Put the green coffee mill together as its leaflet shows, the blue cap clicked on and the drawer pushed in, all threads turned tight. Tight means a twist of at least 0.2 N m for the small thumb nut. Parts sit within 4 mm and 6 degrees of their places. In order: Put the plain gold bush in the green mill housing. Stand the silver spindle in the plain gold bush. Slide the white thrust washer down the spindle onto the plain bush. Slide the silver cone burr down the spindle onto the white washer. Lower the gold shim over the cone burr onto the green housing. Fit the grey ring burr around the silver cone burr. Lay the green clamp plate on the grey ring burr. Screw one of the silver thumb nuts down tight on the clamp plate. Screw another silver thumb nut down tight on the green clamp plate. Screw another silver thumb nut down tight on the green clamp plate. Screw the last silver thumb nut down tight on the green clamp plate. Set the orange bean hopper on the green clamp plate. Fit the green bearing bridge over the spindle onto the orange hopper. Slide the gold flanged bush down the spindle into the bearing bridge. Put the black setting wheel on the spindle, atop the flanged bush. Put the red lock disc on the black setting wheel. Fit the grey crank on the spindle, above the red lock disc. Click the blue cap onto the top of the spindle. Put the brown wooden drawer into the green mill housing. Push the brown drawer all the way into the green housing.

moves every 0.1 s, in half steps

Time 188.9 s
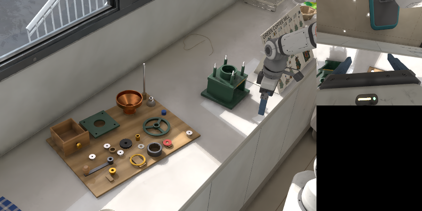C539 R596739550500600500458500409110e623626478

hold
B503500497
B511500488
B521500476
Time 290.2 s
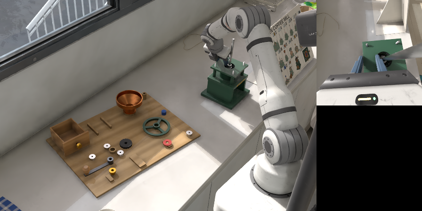C539 R573766658533584542578500438037e574662560

hold
R500500500500500500510
R501500498500500500506
hold
R501500498
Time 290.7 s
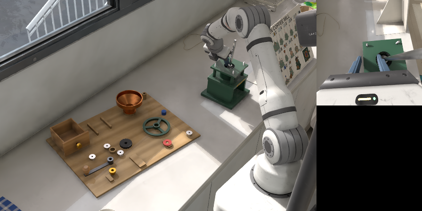C539 R572765658533584542578500438045e574662560

R500498500
R500488500
R497474496
R488454484
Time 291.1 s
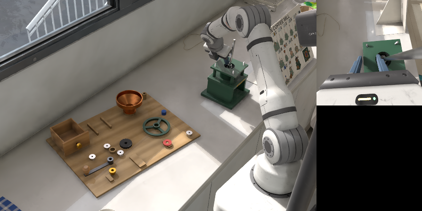C539 R572763658533584542578500438043e574661559

R477436472
R465426456
R452430445
R435458436496496503500
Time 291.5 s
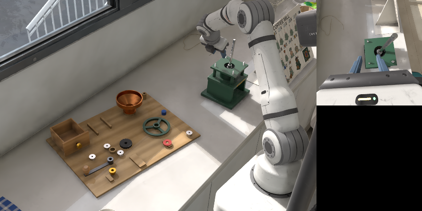C539 R565749649533584542579500438043e573651550

R421490431490492506500
R415514430489490508500
R415524430489490508500
R415526430490490506500
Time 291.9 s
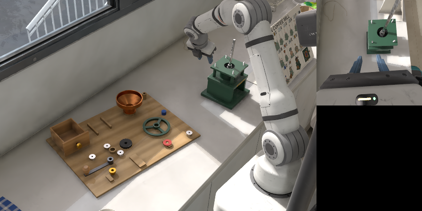C539 R548750635527588539582500443043e567647542

R415526430490490506500
R415526430490490506500
R415526430490490506500
R415526430490490506500
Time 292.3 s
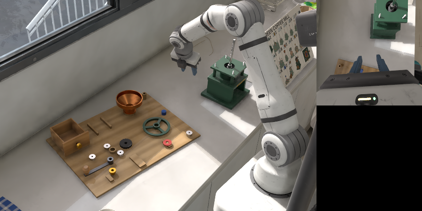C539 R530755620521592535586500449043e560647537

R415526430490490506500
R415526430490492506500
R416526428490492506500
R416526428488490505500
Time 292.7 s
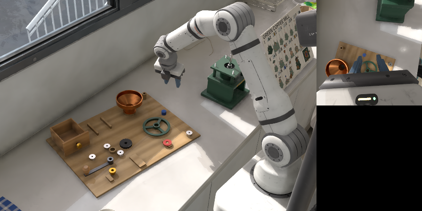C539 R512761605515594530589500455043e553648533

R416526428488490505500
R415526430490490506500
R415524430490490506500
R416524428488490505500
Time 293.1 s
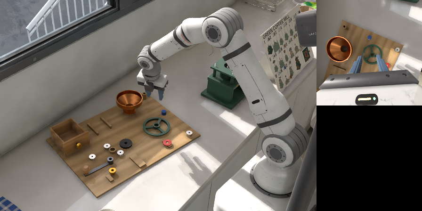C539 R494766590510597523592500462043e544651529

R415526430488490505500
R415526430488490505500
R415526430488490505500
R418524429489492503500
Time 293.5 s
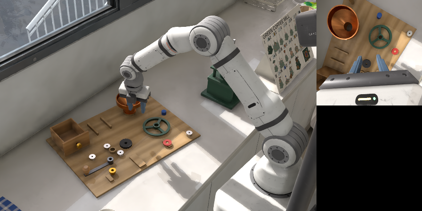C539 R476772575506599516595500469043e535657525

R418524429489492503500
R416524428488490505500
R416526428488490505500
R416526428489490503500
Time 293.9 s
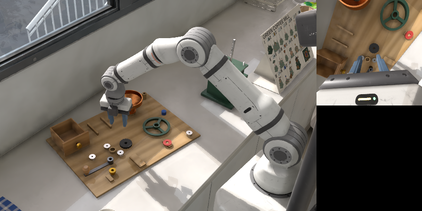C539 R459777560503600508597500475043e525664521

R418528429489490503500
R422538433489490503500
R428550439489492503500
R443560454
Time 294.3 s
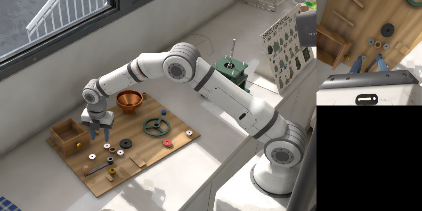C539 R442785546501600501598499482043e515676517

R462560466
R478546482
R488532489
R493518496
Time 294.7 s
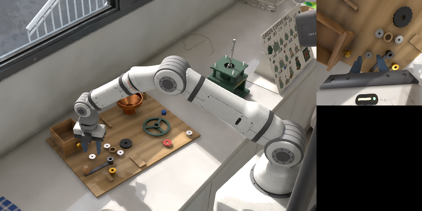C539 R436795541501600500598500482043e509685515

R496508498
R500502500
hold
hold
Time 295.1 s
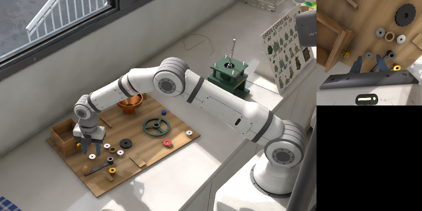C539 R436796541500600500598500482043e509686515

hold
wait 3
R500508500
R498516499
R498524499
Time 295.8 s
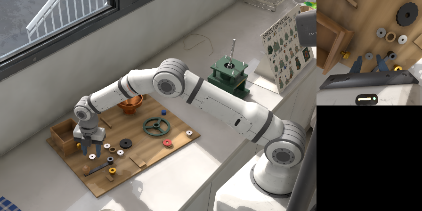C539 R436799541500600500598500482043e508687515

R498528499
R500524500
R500516500
R500508500
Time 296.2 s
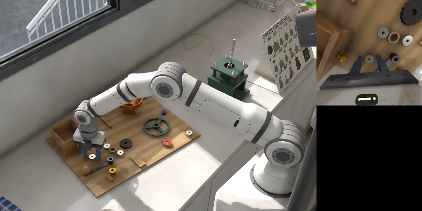C539 R436803541500600500598500482043e507690516

hold
hold
R501500498500498500460
R501500498500498500460
R500500500500500500460
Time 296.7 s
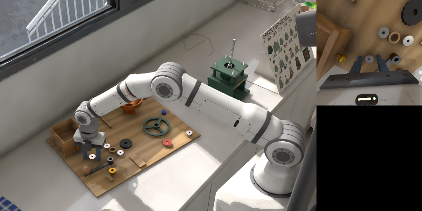C539 R436804540500600500599500483040e507690516

R500498500500500500460
hold
hold
R500500500
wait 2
